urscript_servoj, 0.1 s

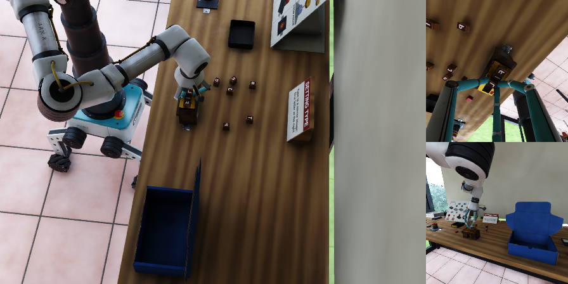R joints 58 57 -79 117 83 -77 -133, 438 -191 101, -16 24 -96, -98 -17 12, 14, tips 0 -28 200, 5 3 199, -6 3 200. Torso joints 479. Base. Camera 761 -1141 1568, -11 47 -87, 97 26 2
servoj([1.0167, 1.0014, -1.3708, 2.0406, 1.4566, -1.3427, -2.3135])
rq_move(234)
set_thumb([0.000, -0.028, 0.200])
set_index([0.005, 0.003, 0.199])
set_middle([-0.006, 0.003, 0.200])
set_torso([0.479])
set_base([0.000, 0.000, 0.0000])

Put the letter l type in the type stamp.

servoj([0.9814, 1.0468, -1.3757, 2.1068, 1.3679, -1.2709, -2.2960])
rq_move(255)
set_thumb([0.000, -0.020, 0.199])
set_index([0.002, -0.003, 0.197])
set_middle([-0.002, -0.002, 0.198])
